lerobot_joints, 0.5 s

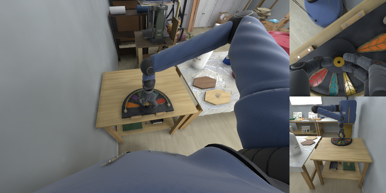R joints 96 26 -113 128 -70 -9 130, 531 -58 52, 0 1 -100, 52 85 0, 25, tips 0 -25 158, 15 24 160, -15 21 160. Torso joints 695. Base. Head -4 54. Camera 130 -10 721, 59 -4 -81, -7 -100 0
{"j1.pos": 95.7, "j2.pos": 26.4, "j3.pos": -113.1, "j4.pos": 128.0, "j5.pos": -70.4, "j6.pos": -8.6, "j7.pos": 130.5, "grip.pos": 16, "thumb_x.pos": 0.0, "thumb_y.pos": -24.7, "thumb_z.pos": 158.2, "index_x.pos": 15.2, "index_y.pos": 23.6, "index_z.pos": 160.0, "middle_x.pos": -15.2, "middle_y.pos": 21.1, "middle_z.pos": 160.0, "t1.pos": 694.9, "forward.pos": 0.0, "left.pos": 0.0, "turn_left.pos": 0.0, "pan.pos": -3.9, "tilt.pos": 53.7}

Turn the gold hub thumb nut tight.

{"j1.pos": 97.4, "j2.pos": 25.9, "j3.pos": -115.2, "j4.pos": 128.3, "j5.pos": -68.3, "j6.pos": -8.5, "j7.pos": 76.8, "grip.pos": 18, "thumb_x.pos": 0.0, "thumb_y.pos": -25.5, "thumb_z.pos": 158.3, "index_x.pos": 15.2, "index_y.pos": 23.1, "index_z.pos": 160.1, "middle_x.pos": -15.2, "middle_y.pos": 24.1, "middle_z.pos": 159.9, "t1.pos": 695.3, "forward.pos": 0.0, "left.pos": 0.0, "turn_left.pos": 0.0, "pan.pos": -3.9, "tilt.pos": 53.6}
